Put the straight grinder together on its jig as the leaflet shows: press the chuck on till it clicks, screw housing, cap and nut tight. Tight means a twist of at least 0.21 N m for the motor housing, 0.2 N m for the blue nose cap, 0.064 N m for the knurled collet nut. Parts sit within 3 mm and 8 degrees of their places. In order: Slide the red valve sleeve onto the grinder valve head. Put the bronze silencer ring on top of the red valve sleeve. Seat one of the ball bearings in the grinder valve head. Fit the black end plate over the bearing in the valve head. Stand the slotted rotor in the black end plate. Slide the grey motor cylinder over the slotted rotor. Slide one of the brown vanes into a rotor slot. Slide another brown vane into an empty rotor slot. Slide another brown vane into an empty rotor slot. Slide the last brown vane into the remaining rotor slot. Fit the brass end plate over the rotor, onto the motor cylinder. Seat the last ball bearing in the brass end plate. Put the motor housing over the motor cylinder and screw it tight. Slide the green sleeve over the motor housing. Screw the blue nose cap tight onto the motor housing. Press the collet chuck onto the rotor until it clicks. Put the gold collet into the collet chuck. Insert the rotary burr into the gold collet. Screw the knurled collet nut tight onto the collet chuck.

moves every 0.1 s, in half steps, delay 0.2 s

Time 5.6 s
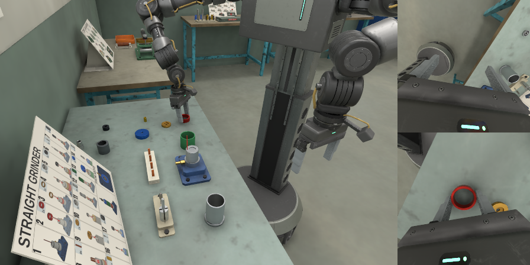C534 R485649502515599493457500410055e447542547 L577610376500600501411500455110e628509370

R515444392500574500500
R517444382500578500500
R518442378500582500500e516478400
R519442380500582500500
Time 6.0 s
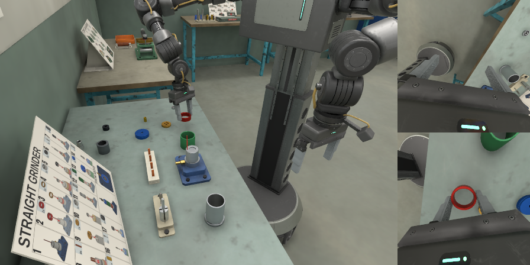C534 R488638482511599487422500438055e448539535 L577610376500600501411500455110e628509370

R517444384500582500500
R517442382500584500500
R515444384500582500500
R517444384500582500500
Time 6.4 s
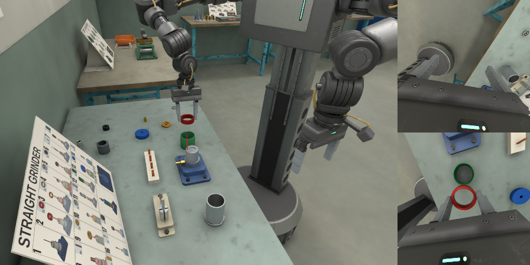C534 R491627458502599483400500490055e454535514 L577610376500600501411500455110e628509370

R517444386500582502500e567452388
R519442384500584502500e579436387
R517444386500582502500e592434390
R517450390500578500500e598442402
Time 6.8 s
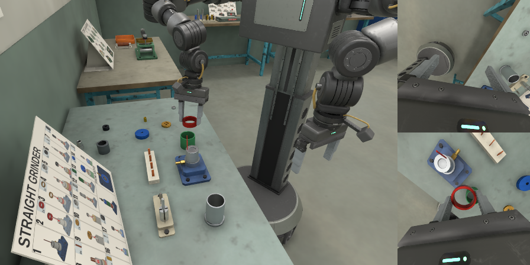C534 R494615435492599485411500546055e467526491 L576610376500600501411500455110e628509370

R513474415500562500500e586468427
R506506449498538500500e556498453
R501528482
R498520496498504500500
